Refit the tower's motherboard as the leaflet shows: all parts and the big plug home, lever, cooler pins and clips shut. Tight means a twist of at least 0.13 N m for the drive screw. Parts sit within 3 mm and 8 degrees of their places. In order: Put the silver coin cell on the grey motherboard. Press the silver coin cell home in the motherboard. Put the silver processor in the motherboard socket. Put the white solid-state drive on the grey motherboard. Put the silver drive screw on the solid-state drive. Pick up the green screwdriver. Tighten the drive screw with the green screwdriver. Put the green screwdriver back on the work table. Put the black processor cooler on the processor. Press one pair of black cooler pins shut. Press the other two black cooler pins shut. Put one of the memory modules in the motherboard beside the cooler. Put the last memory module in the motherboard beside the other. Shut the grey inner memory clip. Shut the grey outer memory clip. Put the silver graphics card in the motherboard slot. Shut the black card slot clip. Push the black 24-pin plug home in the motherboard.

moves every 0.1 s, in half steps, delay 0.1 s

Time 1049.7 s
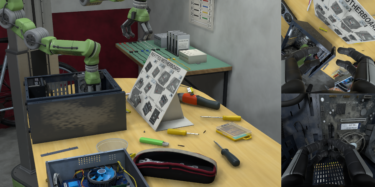C520 R442667700498599510473489596000t518491645i518505645m482506645r482493645e374598730 L495595691488599509582515445042t518529631i518471631m482471630r482529631e459544750

Rt500496501i500506502m500505501r500495501
Rt500488501i500516502m500515501r500486501
Rt500485501i500519501m500518501r500483501
Rt500483501i500520501m500520501r500481501
Rt500483500i500519500m500518500r500482500
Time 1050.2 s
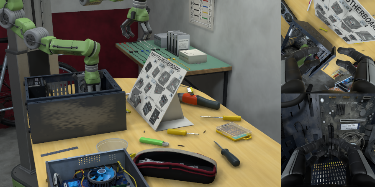C520 R442667700498599510473489596025t518479647i518519647m482520646r482480647e374598729 L495595692488599508582515445042t518529631i518471631m482471630r482529631e459544750

Rt500484500i500518500m500518500r500482500
Rt500483500i500518500m500518500r500482500
Rt500483500i500518500m500518500r500482500
Rt500483500i500518500m500518500r500482500
Rt500485500i500518500m500518500r500482500
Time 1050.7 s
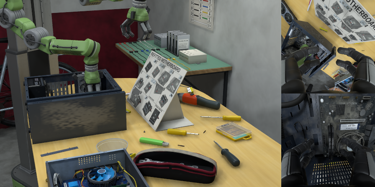C520 R442667701498599510473490596078t518452647i518547647m482547647r482453647e374598730 L494594692488599508582515444042t518529631i518471631m482471630r482529631e459544750

Rt500483500i500518500m500517500r500482500
Rt500483500i500516500m500517500r500484500
Ri500513499m500510500r500487499
R498498502498490500500m500508499
R498494502497462496500t501497500
